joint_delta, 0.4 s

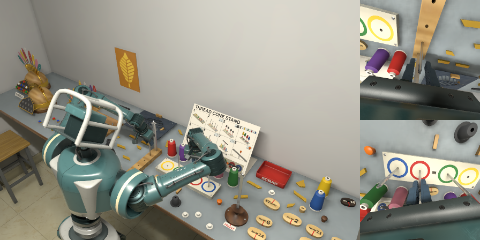R joints 110 38 -120 95 -76 72 -149, 491 -197 128, 1 0 -100, -35 94 -1, 7. L joints 116 29 -126 107 -96 56 -102, 500 126 128, 35 0 -94, 1 100 0, 25. Torso joints 411. Base. Camera -440 -798 1204, 65 49 -58, 59 -81 -2

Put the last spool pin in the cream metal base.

R491501495500493488500493 L500498501498502501499475 T499 B500500500
